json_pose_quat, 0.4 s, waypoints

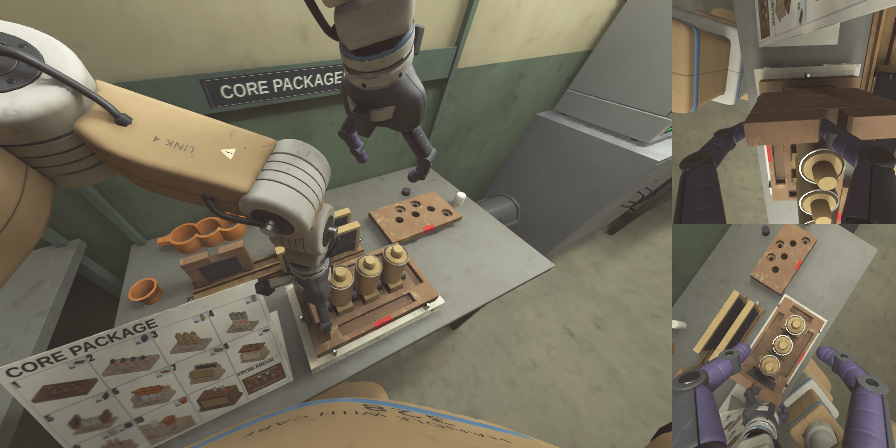R 382 -105 501, 32 -28 -90, -65 -76 1, 69, tips 0 -43 146, 0 42 147. L 287 18 243, -1 -1 -100, 95 32 -1, 67, tips 0 42 146, 0 -42 146. Base. Camera 97 -6 687, 67 -5 -74, -8 -100 0
{"right": {"position": [0.382, -0.105, 0.501], "rotation": [0.078, 0.916, -0.335, 0.205], "gripper": 0.069, "thumb": [0.000, -0.043, 0.146], "index": [0.000, 0.042, 0.147]}, "left": {"position": [0.287, 0.018, 0.243], "rotation": [0.003, -0.582, -0.813, 0.006], "gripper": 0.067, "thumb": [0.000, 0.042, 0.146], "index": [0.000, -0.042, 0.146]}, "base": [0.000, 0.000, 0.000]}

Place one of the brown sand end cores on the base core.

{"right": {"index": [0.000, 0.043, 0.147]}, "left": {"position": [0.288, 0.018, 0.228], "rotation": [-0.008, -0.582, -0.813, -0.015], "gripper": 0.053, "thumb": [0.000, 0.008, 0.137], "index": [0.000, 0.006, 0.130]}}
